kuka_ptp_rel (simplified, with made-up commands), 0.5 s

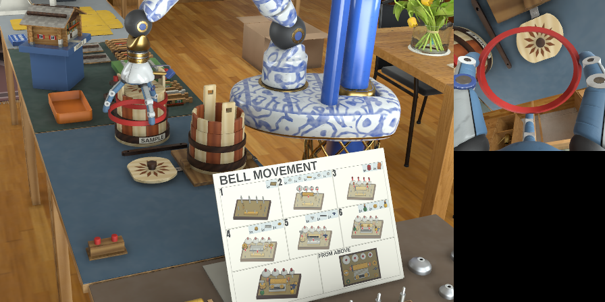R joints -31 35 -5 96 5 47 -37, 503 231 181, 3 2 -100, 49 87 4, 142, tips 0 -87 143, 77 44 142, -76 44 143. Torso joints 579. Base. Camera 341 1925 899, -5 -89 -44, -100 4 4

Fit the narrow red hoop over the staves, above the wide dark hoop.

PTP_REL {A1 -5.14, A2 -20.74, A3 6.00, A4 20.82, A5 -3.26, A6 -0.40, A7 -4.10}
